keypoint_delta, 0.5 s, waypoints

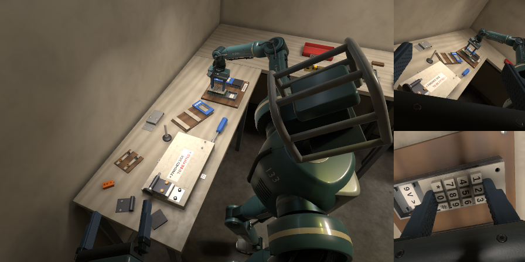R 108 831 1093, 0 100 0, -91 1 41, 56. L -162 469 204, -2 7 100, 94 -33 4, 110. Base. Camera 894, -1 74 68, 100 1 0

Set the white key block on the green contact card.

R507506508495499504506499497 L500500500 B500500500
